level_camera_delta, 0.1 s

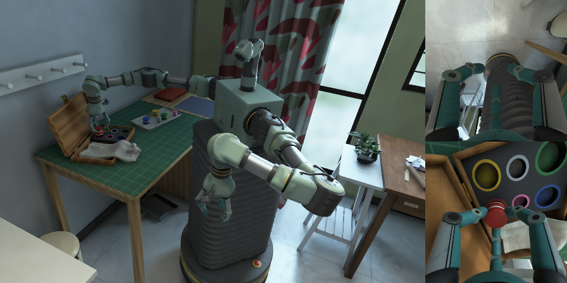R -539 750 1311, 0 100 0, 67 -1 -75, 35, tips 0 -26 146, 22 13 146, -22 13 146. L 66 642 652, 0 100 0, -100 0 -5, 48, tips 0 32 146, 28 -16 147, -28 -16 147. Base. Camera 817, 4 51 86, 100 -8 0

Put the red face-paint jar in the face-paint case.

R500500500500500500485t500515494i480489490m519489491 L500500500500500500501t500500500i500500500m500500500 B500500500
